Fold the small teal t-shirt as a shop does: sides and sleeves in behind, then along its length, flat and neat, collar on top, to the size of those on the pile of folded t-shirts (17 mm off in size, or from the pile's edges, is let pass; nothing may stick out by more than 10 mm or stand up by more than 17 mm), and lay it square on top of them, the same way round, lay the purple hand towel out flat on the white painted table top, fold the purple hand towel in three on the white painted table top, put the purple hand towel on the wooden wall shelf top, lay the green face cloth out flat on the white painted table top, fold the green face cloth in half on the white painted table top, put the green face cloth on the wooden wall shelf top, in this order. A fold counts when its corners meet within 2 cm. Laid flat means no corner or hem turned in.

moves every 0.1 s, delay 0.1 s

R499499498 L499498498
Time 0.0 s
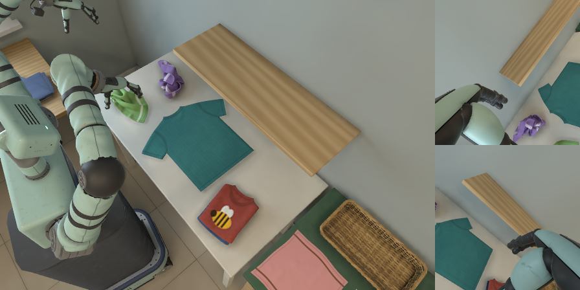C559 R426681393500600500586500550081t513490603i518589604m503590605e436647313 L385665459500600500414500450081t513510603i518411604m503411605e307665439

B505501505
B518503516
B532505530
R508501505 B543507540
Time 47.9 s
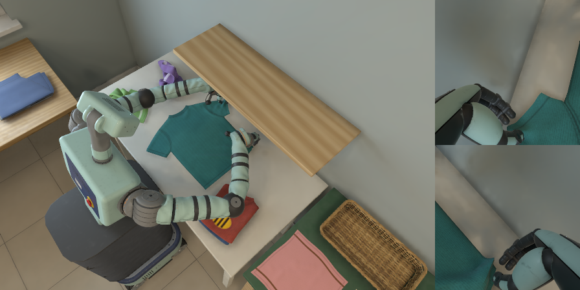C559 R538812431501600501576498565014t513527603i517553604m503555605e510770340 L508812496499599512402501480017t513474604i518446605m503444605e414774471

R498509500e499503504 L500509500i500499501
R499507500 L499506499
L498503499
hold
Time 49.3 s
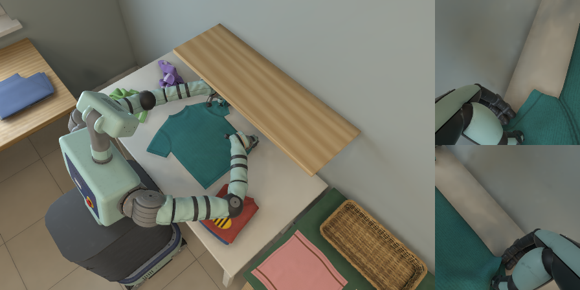C559 R538816431501600501576498565019t512524605i517555605m503556605e510771340 L509816496499599511402502480020t513476604i518445606m503444605e414775469

R499501500t501499500
Lt500501501
Li500499499
R499500500t501498500
hold
Rm500500499
hold
Lt500502500
Li500500501
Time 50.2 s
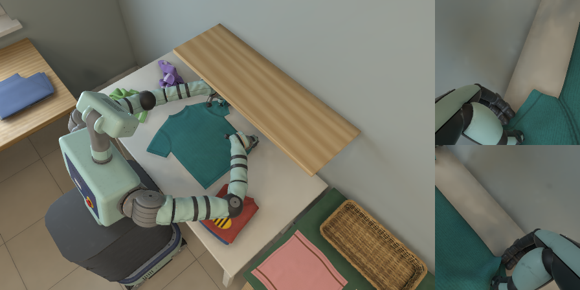C559 R538816431501600501576498565019t512523604i517555605m503556604e510772340 L508816496499599511402501480020t513476604i518444605m503444605e415775469

Rt500503500i500496500m500496500 L497501500t500496500i500502501m500505500
R498500499m500497501 L496501500i500503500
R497500498i500495500m500496501 L495501499i500505500
R497500498t500503500i500495500m500496500 L495501499t500496500i500505500m500505500
R497501498t500503501i500495500m500495500 Lt500496500i500504500m500505500
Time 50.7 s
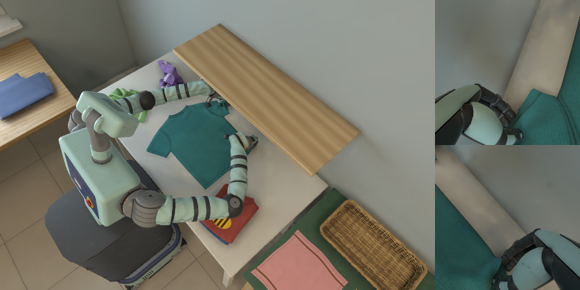C559 R537816430501600501576498565013t512526604i517551605m503552605e510772340 L507816495499599511402502480012t513472604i518447605m503449605e413776470

R498501499i500495500m500495500 Lt500496500i500505500m500505500
Rt500503501i500494500m500495500 Lt500496500i500505500m500505500
Rt500504500i500494500m500495500 Lt500495500i500505500m500505500
Rt501505500i500494499m500495500 Lt500495500i500506500m500505500
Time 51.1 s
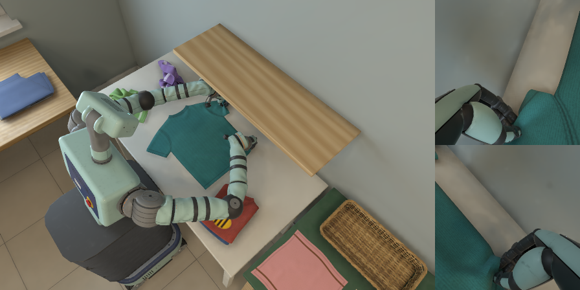C559 R537816430501600502576498565004t512530605i517545606m503546605e510772339 L507816495499599511402502480003t512469605i517452606m503455606e413777470

Rt501506500i500493498m500495500 Lt500494500i500506500m500506500
Rt501506500m500495500 Lt500493499i500507498m500506499
Rt501509498i500494498m500497499 Lt501495499i500505499m500503499
Rt503524490i498484493m501492496 Lt502480493i499513495m501508496
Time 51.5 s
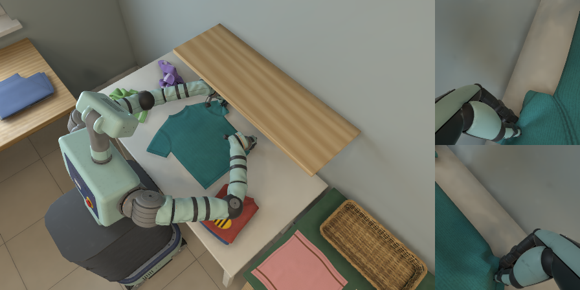C559 R537816430501600502576498565000t512531606i518541605m503541606e510772339 L507816495500599511402502480000t512469606i518456606m503457607e413776470

Rt505536480i496477487m501488493 L498501500t504466484i498521490m502513493
R500501500t506536477i496478485m501487492 Lt506458476i496527485m502516491
Rt507533479i496480487 Li496526485m502514491
hold
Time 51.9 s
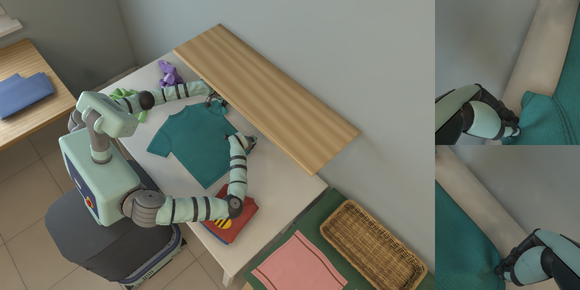C559 R537816430501600501576498565000t510540603i517534602m504539605e510772339 L507816495499599511402501480000t512467606i518457606m503461606e413777470

hold
Lt506460476
Rm501488493
R499499500 L498500499
R498497499 L497497498501499499500
R496494498500501499500 L494492496502497499500
R495491496501501498500 L490487494504494499500
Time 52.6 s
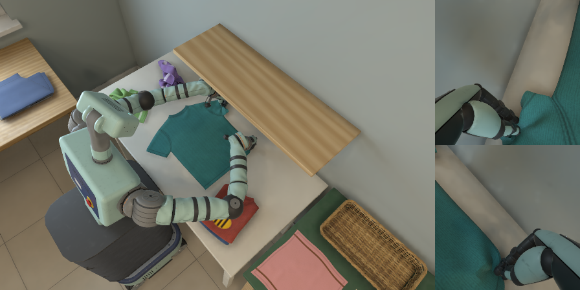C559 R537816430501600501576498565000t511540603i517534602m503539605e510771339 L507816495500599512402502479000t512466606i518457606m503461605e411778472

R494490495502500498500 L489482491505492499500
R494490494502500498500 L487481489505492499500
R494491494502500498500 L487481488505492500500
R494492495502500498500 L487482489504491500500
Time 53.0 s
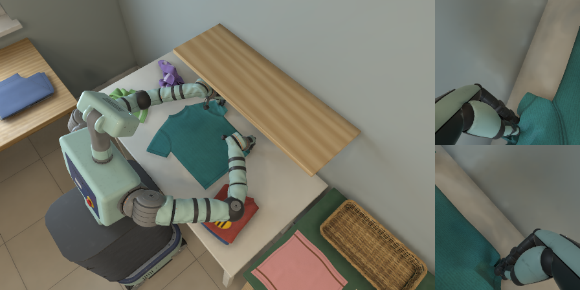C559 R535812428505600504576494565000t511540603i517534602m503539605e511770335 L502808491500598519405506468000t512466605i518457606m503461605e407780474

R495493495502500497500 L487483489505491500500
R495493495 L486483488505491501500
R495493495502500498500t502500501i500505502m500501500 L485483487505491501500
R495494496502500498500 L485484486505491500500
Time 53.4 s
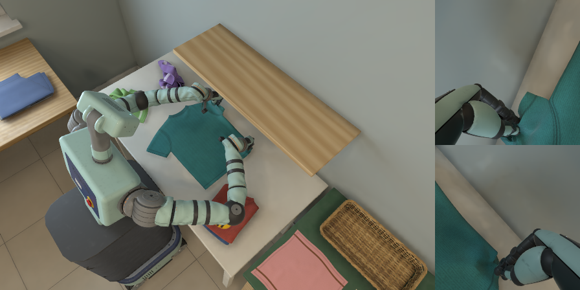C559 R533810426508599507576489564000t511540603i517534603m503539605e511770332 L496801487497596526411509456000t512466605i518457606m503461605e406782474

R495495496502500498500t502498501i500505502m500502500 L485485486505491501500
R496496496502500497500t502501500i499500500m501500499 L485486487505492501500
R497497497t502501499i500499500m500499499 L486487487504492501500
R497497498501500498500t502500499i501500500 L488489489503494501500e504502494
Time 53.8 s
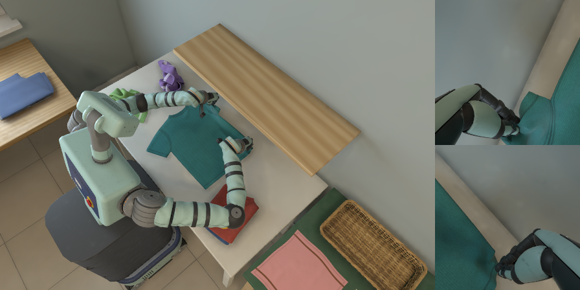C559 R532808424512599510575484564000t510540603i517539605m503542605e511770329 L490795481493594533417513446000t512465605i518457606m503461605e407785471

R497498498t501497500i501502501m499500500 L491492492503496500500e503501496
Ri501502501 L494496496502497500500e502500498
Ri501502501 Le502499499
Rt500498500
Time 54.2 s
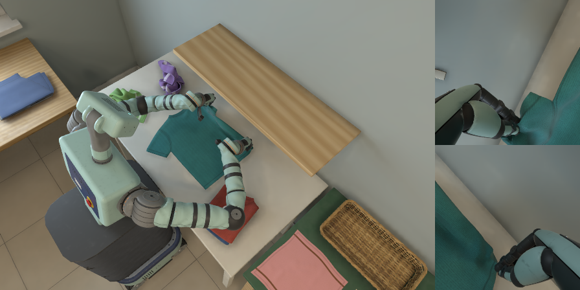C559 R531808423513599511575483564000t510539603i519540605m502542605e511770329 L487793478491593536420515441000t512465605i518457606m503461605e408785470

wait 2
Rt500499500
Ri501501501
hold
Rt500498500
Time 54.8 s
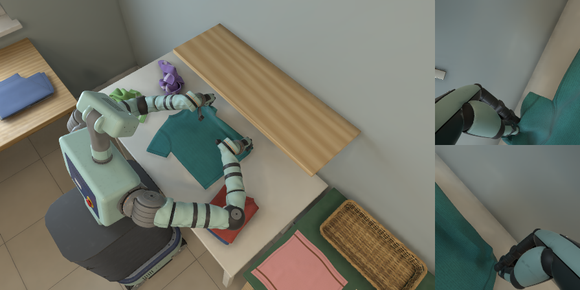C559 R531808424513599511575483564000t510539602i519539604m502542605e511770329 L487793479491593535420514441000t511465605i518457606m503461605e408785470

R501498503499500502500t499493501i502507502m499505501
R503497507497500504500t499482501i502516503m500516502
R504497511495500506500t499476501i501521502m499520501
R505496514493500508500t500481501i500517501m501515500
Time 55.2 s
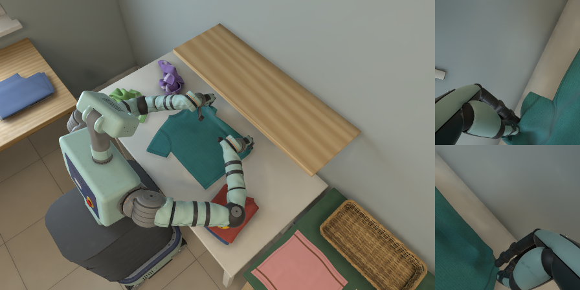C559 R533808426507600506576490565016t510525603i521553607m502555607e511769333 L487793478491593535420515441000t511465605i518457606m503461605e408785470

R506496515492500509500t501489500i499512499m501509499
R506497515492500509500t502496501i498505499
R505498514493500509500
R505499513493500508500m501500499
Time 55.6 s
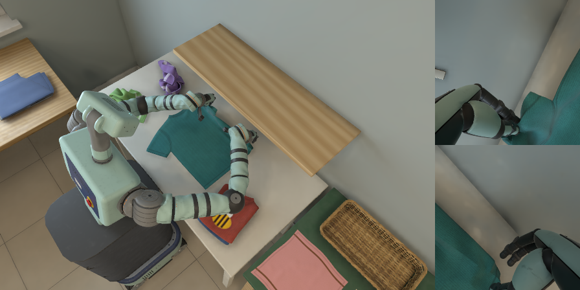C559 R535808433493600494576509565037t511514604i519563606m503564606e510766346 L487793479491593535420514441000t511465605i518457606m503461605e408785470

R504504512494500506500t501501500
R503508511496500504500i499500499
R502510506498500502500
R500511502499500501500t501501500i499499499m500499500
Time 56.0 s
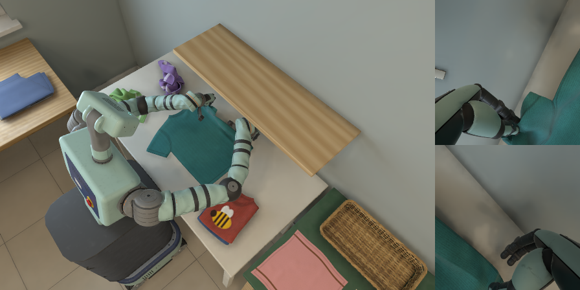C559 R537811437485598487575520564036t512515604i518563605m503563605e508766355 L487793479491593535420514441000t511465605i518457606m503461605e408785470

R498510499
R498506498
R498502499
hold
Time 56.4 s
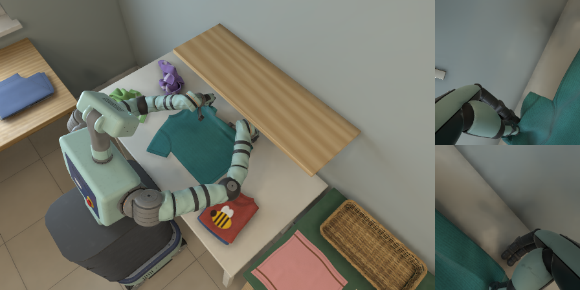C559 R537815437485598487574520564034t512516604i518562605m503562605e508768355 L487793479491593535420515441000t511465605i518457606m503461605e408785470

hold
R499498499
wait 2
R497498497
R496498496
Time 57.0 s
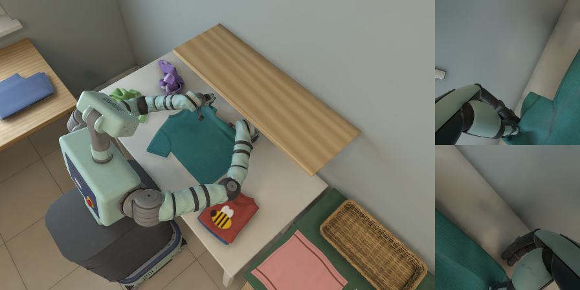C559 R536815437485598487574520564034t512516604i518562605m503562605e508768354 L487793479491593535420514441000t511465605i518457606m503461605e408785470

R494499494
R492499492
R492498491500500501500
R492498491
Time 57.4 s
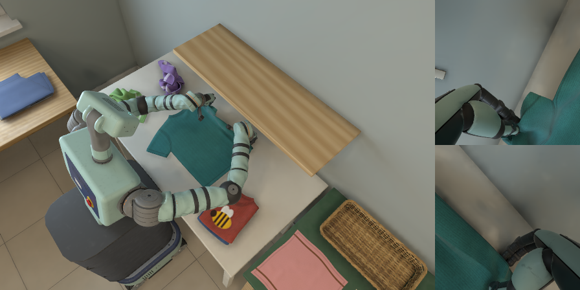C559 R534815433484598487574520564034t512516604i518562605m503562605e509768351 L487793479491593535420514441000t511465605i518457606m503461605e408785470

R492498491
R493498492
R494498494
R495498495
